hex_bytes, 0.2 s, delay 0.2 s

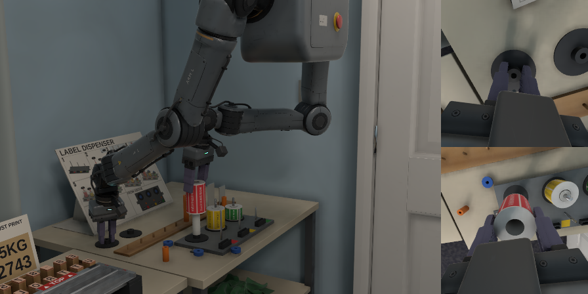R -82 391 1510, -14 99 9, 53 0 85, 57. L -352 547 1509, -10 98 18, 88 0 48, 21. Base. Camera 1347, 0 18 98, 100 2 0

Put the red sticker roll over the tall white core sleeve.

7DC8008C68008008007F9800800800800800800FF8800800800
